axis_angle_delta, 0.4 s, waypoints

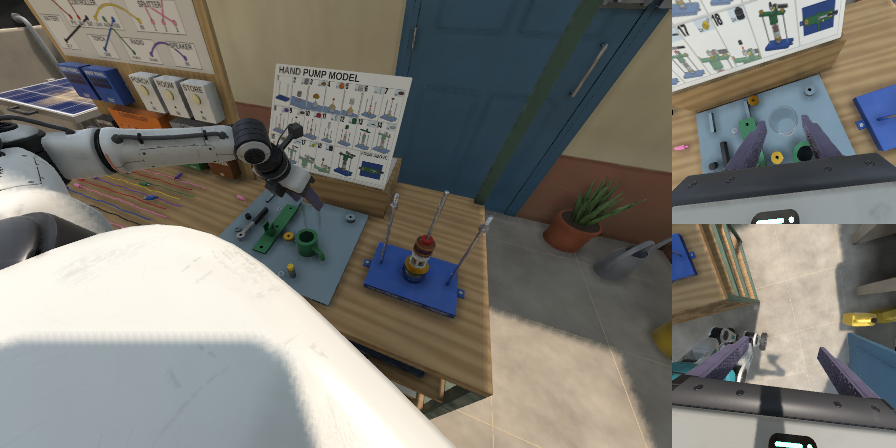R 337 -381 367, 0 0 -100, 0 -100 0, 128. L 430 467 130, 49 10 -87, 21 -98 0, 65. Base. Head 45 46. Camera 128 57 550, 50 49 -71, 70 -71 0

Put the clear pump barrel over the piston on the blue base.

right position: 0.0 0.0 0.0
left position: 1.1 0.2 -2.0; rotation: 0.71 -0.69 -0.12 0.5
base: 0.0 0.0 0.0
